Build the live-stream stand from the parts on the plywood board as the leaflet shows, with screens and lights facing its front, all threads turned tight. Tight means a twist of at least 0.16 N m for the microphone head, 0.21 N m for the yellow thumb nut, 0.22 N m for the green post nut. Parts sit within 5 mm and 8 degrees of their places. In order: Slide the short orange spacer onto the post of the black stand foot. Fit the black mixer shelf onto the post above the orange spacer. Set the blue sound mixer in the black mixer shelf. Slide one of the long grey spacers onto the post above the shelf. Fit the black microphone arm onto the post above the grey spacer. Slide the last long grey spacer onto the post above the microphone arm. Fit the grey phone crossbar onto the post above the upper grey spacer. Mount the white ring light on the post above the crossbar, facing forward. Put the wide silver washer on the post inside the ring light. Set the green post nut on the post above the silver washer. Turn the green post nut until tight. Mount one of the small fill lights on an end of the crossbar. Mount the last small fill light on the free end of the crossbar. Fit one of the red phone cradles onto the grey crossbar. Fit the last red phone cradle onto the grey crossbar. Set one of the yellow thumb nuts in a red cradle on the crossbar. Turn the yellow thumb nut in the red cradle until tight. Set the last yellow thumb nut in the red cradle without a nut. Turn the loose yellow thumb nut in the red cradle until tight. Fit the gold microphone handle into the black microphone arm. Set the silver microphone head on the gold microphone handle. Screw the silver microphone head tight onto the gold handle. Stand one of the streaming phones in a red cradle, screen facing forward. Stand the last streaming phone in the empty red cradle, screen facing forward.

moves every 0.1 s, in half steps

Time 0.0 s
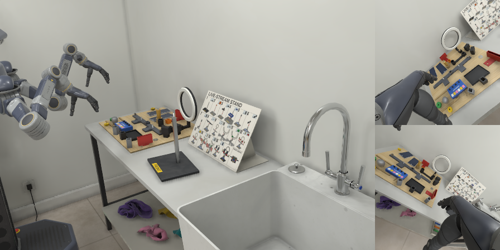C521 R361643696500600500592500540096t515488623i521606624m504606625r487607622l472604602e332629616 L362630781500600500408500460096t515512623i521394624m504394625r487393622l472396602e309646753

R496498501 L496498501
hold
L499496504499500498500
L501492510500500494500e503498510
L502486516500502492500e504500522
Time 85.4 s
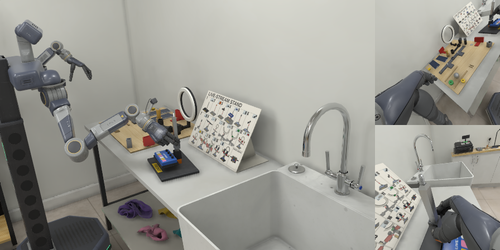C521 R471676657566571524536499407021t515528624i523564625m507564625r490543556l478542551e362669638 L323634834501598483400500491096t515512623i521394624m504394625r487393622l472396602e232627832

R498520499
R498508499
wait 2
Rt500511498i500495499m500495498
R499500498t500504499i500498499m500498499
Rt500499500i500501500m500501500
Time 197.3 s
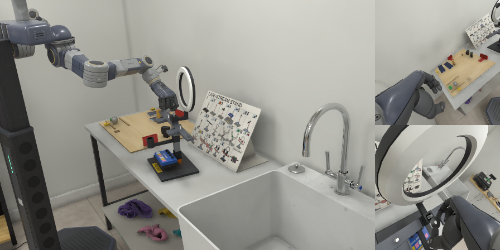C521 R467639657500600500576500435015t516521607i519559608m506545564r490543557l479541552e404579608 L310584809506598483406500466027t514474624i524432625m506432626r490460566l479461559e228584788

R506500498
R513502496
R515502496
R516502498
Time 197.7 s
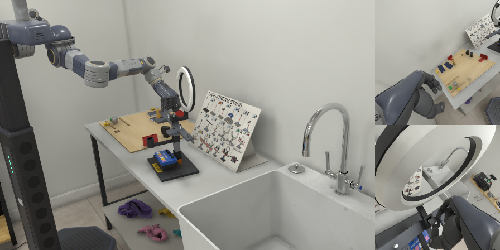C521 R470639656500600500576500435015t516521607i519559608m506545564r490543557l479541552e405580609 L310584809506598483406500466027t514474624i524432625m506432626r490460566l479461559e228584788

R514506498
R510508497
R503506497
R499504498
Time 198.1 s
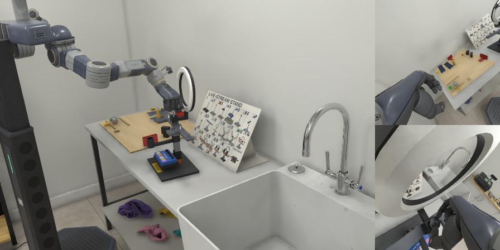C521 R472641656500600500576500435015t516521607i519559608m506545564r490543557l479541552e406580610 L310584809506598483406500466027t514474624i524432625m506432626r490460566l479461559e228584788

R498504501
R498504501
R499504498
R499502498
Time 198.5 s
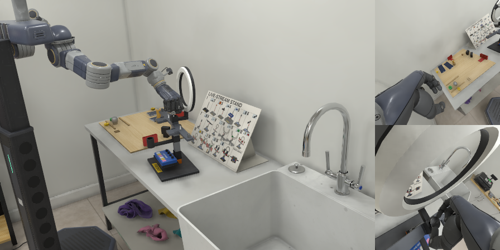C521 R473642656500600500576500435015t516521607i519559608m506545564r490543557l479541552e406581610 L310584809506598483406500466027t514474624i524432625m506432626r490460566l479461559e228584788

R498500499
hold
R498500499
R497500497
hold
R499500498
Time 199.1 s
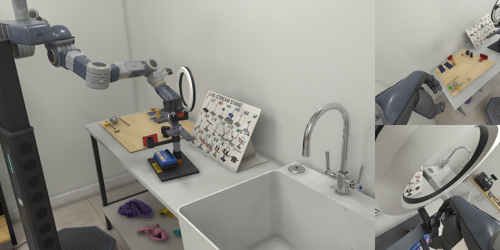C521 R472642656500600500576500435015t517521607i519559608m506545564r490543557l479541552e406581610 L310584809506598483406500466027t514474624i524432625m506432626r490460566l479461559e228584788

R500504500
R500508500
R498508499
hold
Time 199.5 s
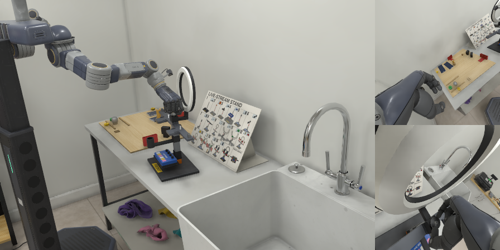C521 R472644656500600500576500435015t516521607i519559608m506545564r490543557l479541552e406582610 L310584809506598483406500466027t514474624i524432625m506432626r490460566l479461559e228584788

hold
hold
Rt500501499i500497498
Rt499500500i500499500
Rt500498500i500502500
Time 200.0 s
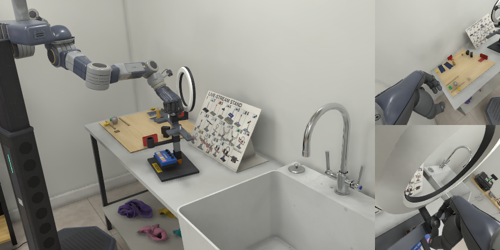C521 R472644656500600500576500435015t516521607i518559608m506545564r490543557l479541552e406582610 L310584809506598483406500466027t514474624i524432625m506432626r490460566l479461559e228584788

Rt500497500i500503500
Rt499495500i499507500m500500501r500500501l500500501
Rt499495501i498514500m500499505r500498504l500498503
Rt500499499m500500506r500499504l501498503
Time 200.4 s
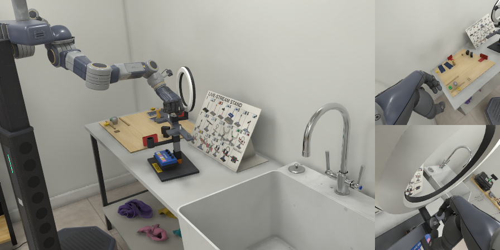C521 R472644656500600500576500435024t516516607i518566609m506544565r490542559l479541553e406582610 L310584809506598483406500466027t514474624i524432625m506432626r490460566l479461559e228584788

Rt501502499i499508499m500500506r499500504l500498503
Rt501505499m500500505r499500504l500499503
Ri500500499m500499504r500500503l500500502
R498494499t500502500r500500502l500500502
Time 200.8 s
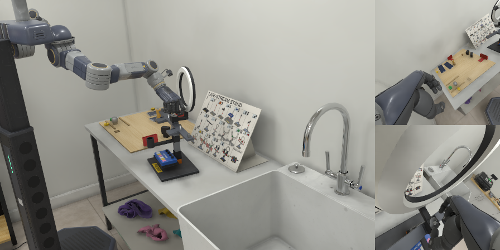C521 R472644656500600500576500435024t516520607i517574608m506544573r490541564l478539557e406582610 L310584809506598483406500466027t514474624i524432625m506432626r490460566l479461559e228584788

R495486497r500500502l500500502e498486494
R490476494
R488470493r500499501
R488464493r500499501
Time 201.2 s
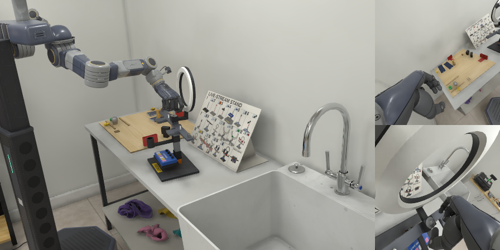C521 R471639656500600500576500435023t516520607i517574607m506543574r490541565l478539559e405579609 L310584809506598483406500466027t514474624i524432625m506432626r490460566l479461559e228584788

R485458492
R485460492
R488468493e493480491
R492478494
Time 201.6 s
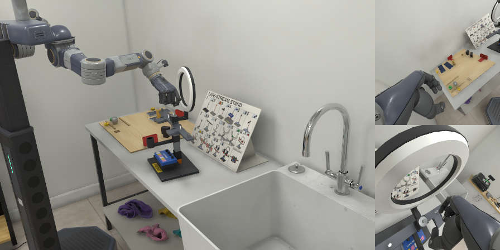C521 R468631654500600500576499435023t516520607i517574607m506543574r490540566l478539559e403575607 L310584809506598483406500466027t514474624i524432625m506432626r490460566l479461559e228584788

hold
hold
hold
Lt500501501i499498501m500501499
Lt500509502i498489502m499509494
